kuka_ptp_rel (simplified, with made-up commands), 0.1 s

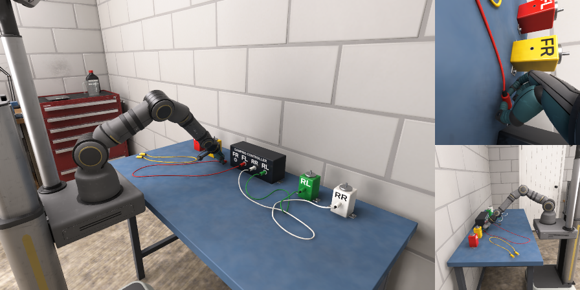R joints 20 55 27 86 10 -2 -86, 658 22 1, 43 -34 -84, 62 79 0, 6, tips 14 26 91, 15 53 92, 5 36 62. Torso joints 511. Base. Camera -122 -855 526, 60 72 -34, 76 -65 -2

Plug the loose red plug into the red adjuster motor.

GRIP(2.5)
SET_index({index_x 0.2, index_y -1.6, index_z 0.0})
